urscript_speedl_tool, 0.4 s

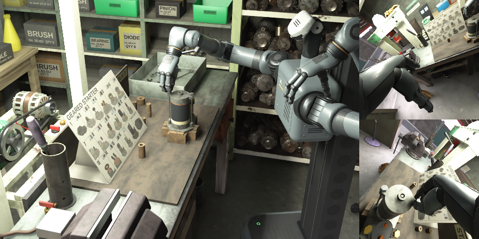R -46 820 1699, -2 100 -4, -49 -4 -87, 6, tips 16 36 123, 25 59 125, 6 57 124, -14 43 56. L 370 599 1197, 0 100 -1, 100 0 8, 96, tips 17 13 122, 29 -106 123, 6 -107 125, -18 -107 121. Base. Camera 1848, 0 49 87, 100 1 0

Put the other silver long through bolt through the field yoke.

speedl(in_tool([0.002, 0.003, 0.000, 0.01, -0.07, 1.60]), a=5) # right
rq_move(255) # right
set_thumb([0.000, 0.000, 0.000]) # right
set_index([0.000, 0.000, 0.000]) # right
set_middle([0.000, 0.000, 0.000]) # right
set_ring([0.000, 0.000, 0.000]) # right
speedl(in_tool([0.000, 0.000, 0.000, 0.00, 0.00, 0.00]), a=5) # left
rq_move(0) # left
set_thumb([0.000, 0.000, 0.000]) # left
set_index([0.000, 0.000, 0.000]) # left
set_middle([0.000, 0.000, 0.000]) # left
set_ring([0.000, 0.000, 0.000]) # left
set_base([0.000, 0.000, 0.000])
